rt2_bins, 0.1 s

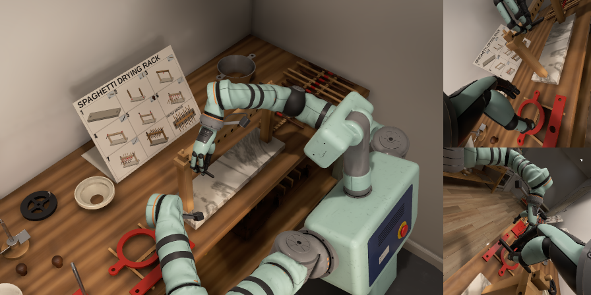R 453 163 266, -8 10 -99, -10 99 10, 3, tips 12 33 104, 18 50 107, 3 49 106. L 438 328 205, 0 0 -100, -86 50 0, 56, tips 12 -5 104, 18 -74 105, 4 -74 106. Base. Camera -151 799 1250, 45 -53 -72, -76 -65 1

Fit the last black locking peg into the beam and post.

0 130 128 128 128 128 128 255 128 128 128 128 128 128 128 128 128 128 128 128 128 128 128 77 128 128 128 128 128 128 128 128 128 128 128 128
